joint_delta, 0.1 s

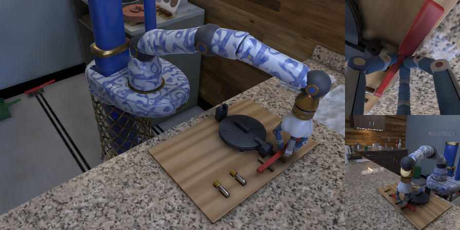R joints 2 60 14 42 -15 81 19, 686 24 900, -2 -5 -100, 98 -18 -1, 7, tips 0 -17 144, 6 7 141, -5 7 141. Torso joints 482. Base. Camera 842 -675 1583, -51 55 -66, 73 68 1

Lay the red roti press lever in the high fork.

R497502498488499514499496t500522488i483487487m516486487 B500500500
